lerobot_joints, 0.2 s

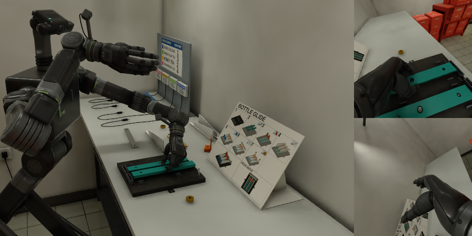R joints 96 58 -44 126 -134 91 -36, 471 -246 546, 83 54 -11, 54 -84 -8, 96, tips 15 -12 123, 21 106 124, 4 106 125, -13 107 122, -28 104 102. L joints 65 19 -68 72 95 -62 -9, 491 -36 50, -40 -23 -88, -53 85 2, 17, tips 15 -25 124, 15 -68 125, 6 -45 63, -10 -43 55, -22 -42 51. Torso joints 315. Base. Camera 688 -1245 721, -12 93 -35, 99 13 2
{"right_j1.pos": 96.3, "right_j2.pos": 58.3, "right_j3.pos": -44.0, "right_j4.pos": 126.5, "right_j5.pos": -133.9, "right_j6.pos": 91.4, "right_j7.pos": -36.3, "right_grip.pos": 100, "right_thumb_x.pos": 14.9, "right_thumb_y.pos": -12.0, "right_thumb_z.pos": 123.1, "right_index_x.pos": 21.1, "right_index_y.pos": 105.6, "right_index_z.pos": 124.2, "right_middle_x.pos": 3.9, "right_middle_y.pos": 106.3, "right_middle_z.pos": 125.3, "right_ring_x.pos": -12.5, "right_ring_y.pos": 106.7, "right_ring_z.pos": 121.6, "right_little_x.pos": -28.2, "right_little_y.pos": 104.4, "right_little_z.pos": 102.2, "left_j1.pos": 64.9, "left_j2.pos": 19.3, "left_j3.pos": -67.8, "left_j4.pos": 71.6, "left_j5.pos": 95.3, "left_j6.pos": -62.4, "left_j7.pos": -9.2, "left_grip.pos": 17, "left_thumb_x.pos": 14.8, "left_thumb_y.pos": -24.8, "left_thumb_z.pos": 123.7, "left_index_x.pos": 15.2, "left_index_y.pos": -68.1, "left_index_z.pos": 124.6, "left_middle_x.pos": 6.1, "left_middle_y.pos": -45.0, "left_middle_z.pos": 63.1, "left_ring_x.pos": -10.0, "left_ring_y.pos": -43.2, "left_ring_z.pos": 55.4, "left_little_x.pos": -21.9, "left_little_y.pos": -41.9, "left_little_z.pos": 50.6, "t1.pos": 314.6, "forward.pos": 0.0, "left.pos": 0.0, "turn_left.pos": 0.0}

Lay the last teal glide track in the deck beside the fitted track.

{"right_j1.pos": 96.3, "right_j2.pos": 58.3, "right_j3.pos": -44.0, "right_j4.pos": 126.5, "right_j5.pos": -133.9, "right_j6.pos": 91.4, "right_j7.pos": -36.3, "right_grip.pos": 100, "right_thumb_x.pos": 14.9, "right_thumb_y.pos": -12.0, "right_thumb_z.pos": 123.1, "right_index_x.pos": 21.1, "right_index_y.pos": 105.6, "right_index_z.pos": 124.3, "right_middle_x.pos": 3.9, "right_middle_y.pos": 106.3, "right_middle_z.pos": 125.3, "right_ring_x.pos": -12.6, "right_ring_y.pos": 106.7, "right_ring_z.pos": 121.6, "right_little_x.pos": -28.2, "right_little_y.pos": 104.3, "right_little_z.pos": 102.2, "left_j1.pos": 64.7, "left_j2.pos": 19.2, "left_j3.pos": -68.0, "left_j4.pos": 71.4, "left_j5.pos": 94.7, "left_j6.pos": -62.1, "left_j7.pos": -8.9, "left_grip.pos": 2, "left_thumb_x.pos": 16.8, "left_thumb_y.pos": -42.8, "left_thumb_z.pos": 118.7, "left_index_x.pos": 17.8, "left_index_y.pos": -50.0, "left_index_z.pos": 119.4, "left_middle_x.pos": 6.2, "left_middle_y.pos": -44.3, "left_middle_z.pos": 63.7, "left_ring_x.pos": -10.4, "left_ring_y.pos": -42.7, "left_ring_z.pos": 55.6, "left_little_x.pos": -21.2, "left_little_y.pos": -41.1, "left_little_z.pos": 51.2, "t1.pos": 314.6, "forward.pos": 0.3, "left.pos": 0.0, "turn_left.pos": 0.0}
